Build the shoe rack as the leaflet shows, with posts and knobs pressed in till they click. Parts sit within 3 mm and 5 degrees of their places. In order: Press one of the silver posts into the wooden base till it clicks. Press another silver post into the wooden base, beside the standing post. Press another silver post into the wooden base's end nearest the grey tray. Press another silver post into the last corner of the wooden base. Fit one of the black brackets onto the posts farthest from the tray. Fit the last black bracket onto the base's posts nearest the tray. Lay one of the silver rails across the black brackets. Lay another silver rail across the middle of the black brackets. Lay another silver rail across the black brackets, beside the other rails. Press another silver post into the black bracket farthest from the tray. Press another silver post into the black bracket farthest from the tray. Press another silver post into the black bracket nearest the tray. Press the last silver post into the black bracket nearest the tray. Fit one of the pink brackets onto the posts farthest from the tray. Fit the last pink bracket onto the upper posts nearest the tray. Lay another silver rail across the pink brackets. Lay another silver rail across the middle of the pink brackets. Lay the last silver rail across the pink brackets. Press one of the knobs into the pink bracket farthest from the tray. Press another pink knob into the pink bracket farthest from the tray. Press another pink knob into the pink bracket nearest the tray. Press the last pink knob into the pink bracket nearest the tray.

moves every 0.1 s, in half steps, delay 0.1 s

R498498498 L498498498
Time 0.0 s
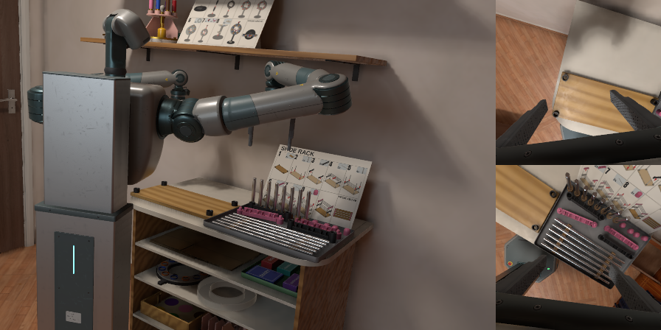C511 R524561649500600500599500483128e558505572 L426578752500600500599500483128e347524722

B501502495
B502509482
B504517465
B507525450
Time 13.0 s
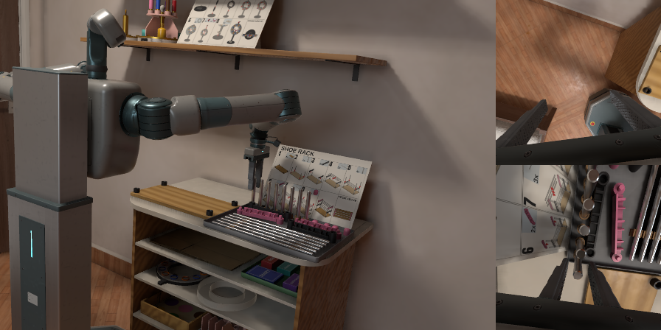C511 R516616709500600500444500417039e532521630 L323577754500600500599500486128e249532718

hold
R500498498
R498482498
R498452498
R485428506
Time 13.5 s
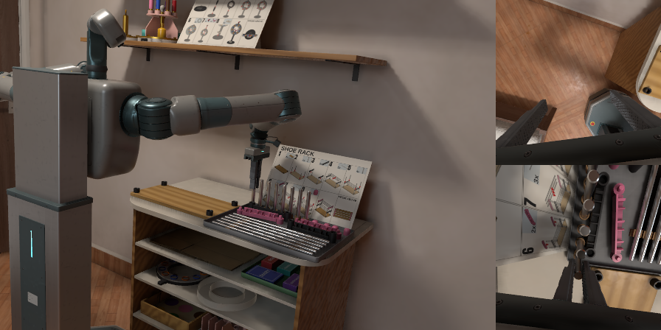C511 R516616709500600500444500417015e531520630 L323577754500600500599500486128e249532718

R462424516e483458521
R432442531
R405466543
R387486552
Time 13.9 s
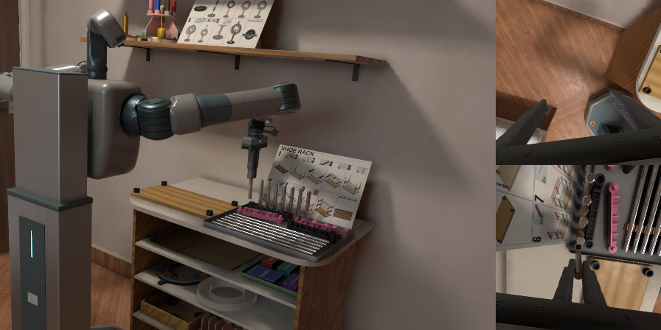C511 R512606711500600500444500417015e530514632 L323577754500600500599500486128e249532718

R377496555
R375498556e441490590
R375498556
R375496556
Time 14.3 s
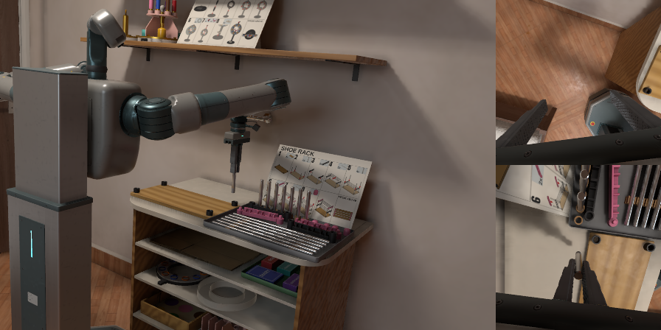C511 R492603721500600500444500417015e522512645 L323577755500600500599500486128e249532718

R373498558
R373498558
R373500558
R375498556
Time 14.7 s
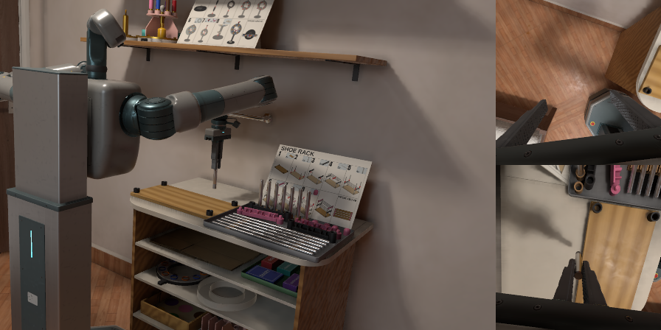C511 R471603731500600500444500417015e510512659 L323577754500600500599500486128e249532718

R375498556e405506581
R375498556
R375498558
R373498558
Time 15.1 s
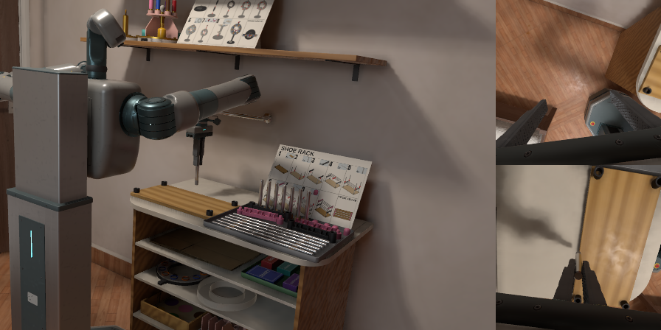C511 R450603741500600499444500417015e495512673 L323577754500600500599500486128e249532718

R373498558
R377498555
R381498553
R396500546
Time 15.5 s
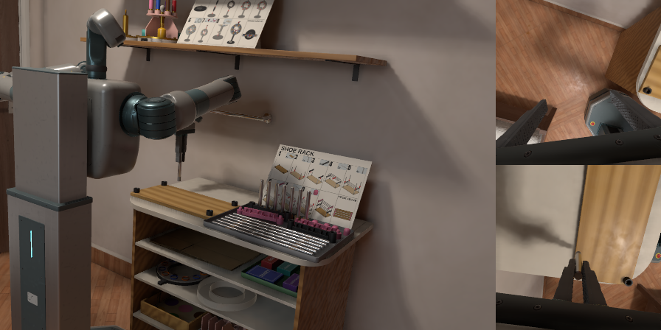C511 R429603751500600499444499417015e477515684 L323577754500600500599500486128e249532718

R422504532
R452506519
R477504510
hold
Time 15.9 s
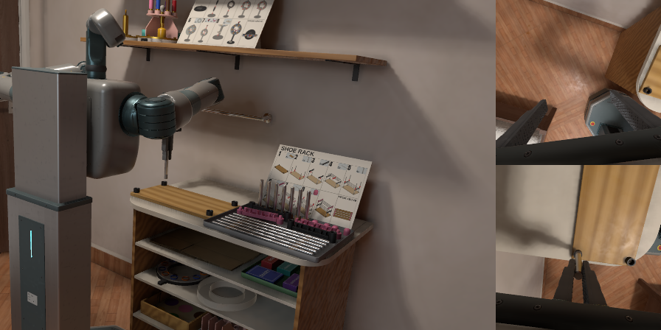C511 R414604758500600500444500417015e463519690 L323578754500600500599500486128e249532719

hold
hold
hold
R499514496
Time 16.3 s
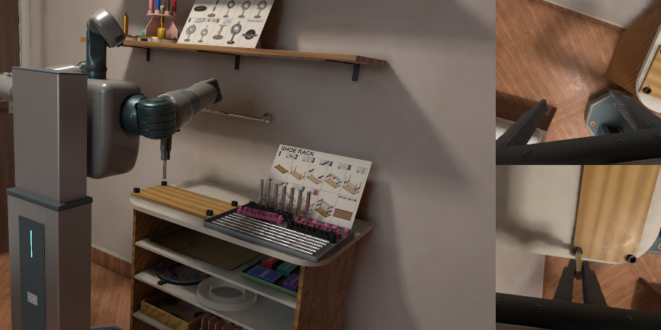C511 R413604759500600500444500417015e462519690 L323577754500600500599500486128e249532719

R500530498
R502544498
R502548498
R501548496
